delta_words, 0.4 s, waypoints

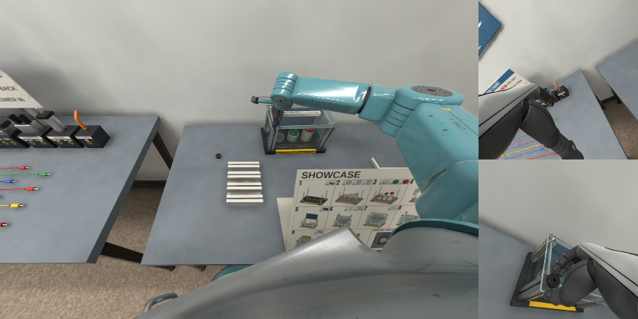R 154 427 533, 0 100 -1, 38 0 93, 36, tips 14 20 125, 24 72 125, 6 72 126. L -480 178 142, 0 100 0, 34 0 -94, 96, tips 15 12 123, 21 -106 124, 4 -106 125. Base. Head -20 52. Camera 1390, 0 79 62, 100 0 0

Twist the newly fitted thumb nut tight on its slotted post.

R right 1 near 1 ccw 49 close 1t501500500i500500500m500500500 L tipaway 0
